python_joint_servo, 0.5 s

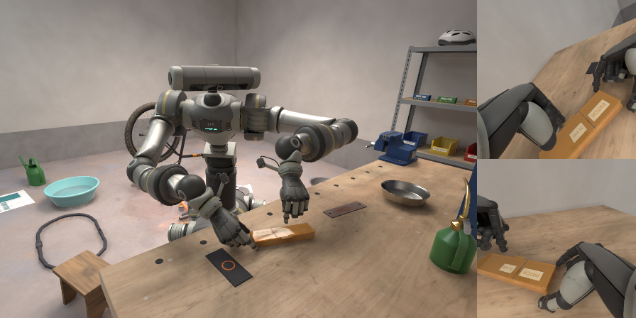R joints 91 4 -62 71 -112 48 -135, 721 207 16, -30 66 -69, 92 39 -3, 38, tips 12 5 104, 12 75 105, 6 36 56, -8 35 48, -18 33 44. L joints 116 71 -88 118 47 -66 70, 689 298 61, 16 -2 -99, -96 -22 -16, 0, tips 18 -37 67, 15 -39 104, 5 -36 62, -8 -34 55, -18 -32 50. Torso joints 140. Camera 1308 238 444, -93 -11 -34, -12 99 2
right.servo_j([1.590, 0.070, -1.076, 1.235, -1.962, 0.835, -2.351])
right.gripper.move(0.038)
right.move_thumb(0.012, 0.005, 0.104)
right.move_index(0.012, 0.075, 0.105)
right.move_middle(0.006, 0.036, 0.056)
right.move_ring(-0.008, 0.035, 0.048)
right.move_little(-0.018, 0.033, 0.044)
left.servo_j([2.020, 1.231, -1.528, 2.059, 0.824, -1.156, 1.227])
left.gripper.move(0.000)
left.move_thumb(0.018, -0.037, 0.067)
left.move_index(0.015, -0.039, 0.104)
left.move_middle(0.005, -0.036, 0.062)
left.move_ring(-0.008, -0.034, 0.055)
left.move_little(-0.018, -0.032, 0.050)
torso.move(0.140)

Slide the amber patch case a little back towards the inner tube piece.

right.servo_j([1.598, 0.118, -1.021, 1.255, -1.917, 0.889, -2.402])
right.gripper.move(0.051)
right.move_thumb(0.013, -0.005, 0.104)
right.move_index(0.013, 0.083, 0.105)
right.move_middle(0.006, 0.036, 0.062)
right.move_ring(-0.008, 0.034, 0.054)
right.move_little(-0.018, 0.033, 0.049)
left.servo_j([2.070, 1.127, -1.501, 1.941, 1.053, -1.388, 1.269])
left.move_thumb(0.018, -0.038, 0.068)
left.move_index(0.015, -0.040, 0.104)
